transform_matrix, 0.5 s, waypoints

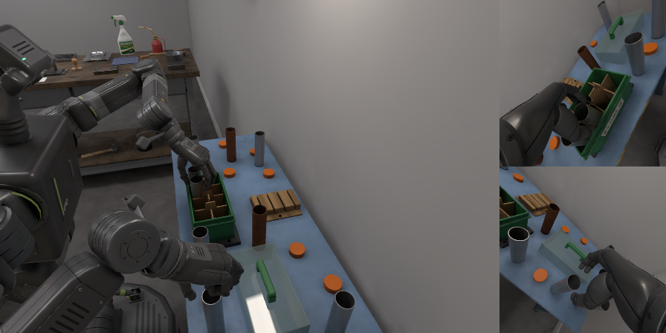R 407 -346 171, 0 0 -100, 98 17 0, 51, tips 15 13 124, 24 80 126, 6 80 125, -10 41 66, -22 39 59. L 421 25 131, 0 -1 -100, -87 49 0, 45, tips 15 -17 124, 24 -76 125, 6 -77 125, -10 -39 65, -21 -39 59. Base. Camera 398 -667 659, 21 79 -57, 97 -26 0
right matrix: -0.174 0.985 -0.001 0.407 0.985 0.174 -0.001 -0.346 0.000 -0.001 -1.000 0.171; gripper: 0.051; thumb: 0.015 0.013 0.124; index: 0.024 0.080 0.126; middle: 0.006 0.080 0.125; ring: -0.010 0.041 0.066; little: -0.022 0.039 0.059
left matrix: -0.493 -0.870 0.000 0.421 -0.870 0.493 -0.006 0.025 0.005 -0.003 -1.000 0.131; gripper: 0.045; thumb: 0.015 -0.017 0.124; index: 0.024 -0.076 0.125; middle: 0.006 -0.077 0.125; ring: -0.010 -0.039 0.065; little: -0.021 -0.039 0.059
base: 0.000 0.000 0.000

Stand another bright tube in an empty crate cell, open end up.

right matrix: -0.174 0.985 -0.001 0.407 0.985 0.174 0.000 -0.346 0.000 -0.001 -1.000 0.171; gripper: 0.052; little: -0.021 0.039 0.059
left matrix: -0.494 -0.870 -0.002 0.461 -0.870 0.494 -0.004 0.060 0.004 0.000 -1.000 0.181; gripper: 0.051; thumb: 0.015 -0.014 0.124; index: 0.024 -0.079 0.125; middle: 0.006 -0.080 0.125; ring: -0.010 -0.040 0.066; little: -0.021 -0.039 0.060
